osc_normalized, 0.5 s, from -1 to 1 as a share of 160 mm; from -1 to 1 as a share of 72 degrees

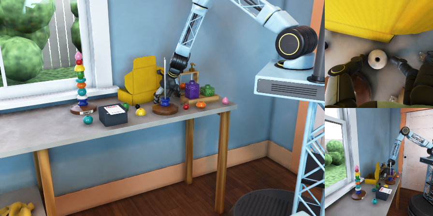R 782 -115 24, 44 -11 -89, -24 -97 0, 67, tips 0 -47 176, 30 125 157, 0 43 178, -30 124 157. Camera -100 1554 666, 44 -83 -35, -89 -46 -1

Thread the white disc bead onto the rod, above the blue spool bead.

[-0.003, 0.013, -0.009, 0.017, -0.012, 0.000, 0.38, 0.000, 0.041, -0.001, 0.000, 0.000, 0.000, 0.000, -0.030, 0.000, 0.000, -0.008, 0.002]
